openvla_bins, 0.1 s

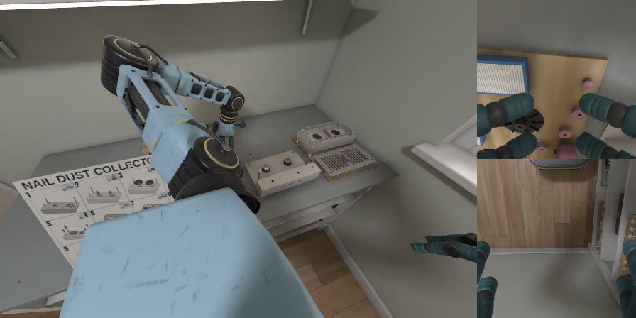R 349 193 234, 0 66 75, -30 -72 63, 112, tips 19 -66 131, 19 66 131, -19 66 131, -19 -66 131. L -80 -55 700, -26 71 66, 38 70 -60, 31, tips 19 24 109, 19 -24 109, -19 -23 109, -19 24 109. Base. Head 72 49. Camera 578, 0 -66 -75

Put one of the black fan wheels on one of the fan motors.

128 128 128 128 128 128 255 128 128 128 128 128 128 128 128 128 128 128 128 117 129 131 126 118 117 72 128 128 128 128 128 128 128 128 128 128 128 128 128 128 128 128 128
